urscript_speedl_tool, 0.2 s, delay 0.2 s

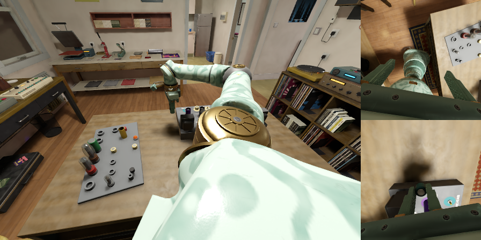R -46 407 600, 0 100 0, -29 0 96, 23. L -345 170 22, 0 100 0, 31 0 95, 110. Base. Head -72 39. Camera 547, 0 63 78, 100 0 0

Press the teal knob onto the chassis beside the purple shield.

speedl(in_tool([-0.190, 0.131, -0.004, 0.00, 0.00, 0.00]), a=5) # right
rq_move(254) # right
speedl(in_tool([0.000, 0.000, 0.000, 0.00, 0.00, 0.00]), a=5) # left
rq_move(0) # left
set_base([0.000, 0.000, 0.00])
set_head([0.00, 0.00])
